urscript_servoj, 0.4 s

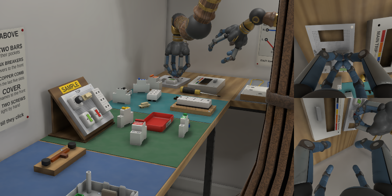R joints -28 -40 15 137 -10 -54 46, 460 -271 184, 72 -6 -69, 63 -37 69, 109, tips 0 -64 179, 64 0 179, 0 65 179, -64 0 179. L joints -15 27 -29 69 12 -94 100, 620 -108 54, 0 0 -100, -52 -85 0, 12, tips 0 17 175, 14 0 172, 0 -14 173, -13 0 173. Torso joints 577. Camera -685 1543 526, 65 -71 -28, -73 -68 3
servoj([-0.4843, -0.7037, 0.2622, 2.3860, -0.1707, -0.9496, 0.7965]) # right
rq_move(113) # right
set_thumb([0.000, -0.064, 0.179]) # right
set_index([0.064, 0.000, 0.179]) # right
set_middle([0.000, 0.065, 0.179]) # right
set_ring([-0.064, 0.000, 0.179]) # right
servoj([-0.2617, 0.4729, -0.4975, 1.2097, 0.2179, -1.6344, 1.7447]) # left
rq_move(239) # left
set_thumb([0.000, 0.017, 0.175]) # left
set_index([0.014, 0.000, 0.172]) # left
set_middle([0.000, -0.014, 0.173]) # left
set_ring([-0.013, 0.000, 0.173]) # left
set_torso([0.577])

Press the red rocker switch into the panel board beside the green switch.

servoj([-0.4875, -0.6970, 0.2681, 2.3818, -0.1645, -0.9541, 0.7927]) # right
rq_move(112) # right
set_thumb([0.000, -0.065, 0.179]) # right
set_index([0.065, 0.000, 0.179]) # right
set_ring([-0.065, 0.000, 0.179]) # right
servoj([-0.2722, 0.4804, -0.4940, 1.1440, 0.2204, -1.5793, 1.7378]) # left
rq_move(249) # left
set_thumb([0.000, 0.014, 0.174]) # left
set_index([0.010, 0.000, 0.172]) # left
set_middle([0.000, -0.011, 0.172]) # left
set_ring([-0.008, 0.000, 0.171]) # left
